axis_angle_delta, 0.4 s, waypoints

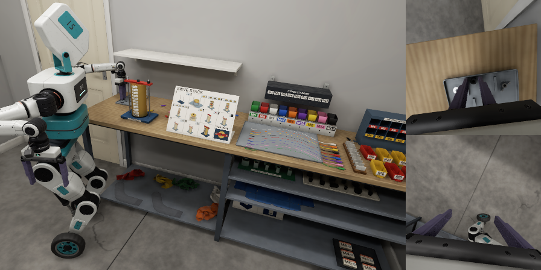R 131 -521 37, 0 0 -100, -99 13 0, 128. L 265 587 26, 0 0 -100, 41 91 0, 30. Base. Camera 623 -1436 750, 14 88 -46, 99 -12 7

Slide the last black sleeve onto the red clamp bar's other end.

right position: 0.0 0.0 0.0
left position: 0.0 0.0 0.4; rotation: 0.05 -0.83 -0.55 0.1; gripper: 0.8
base: 0.0 0.0 0.0
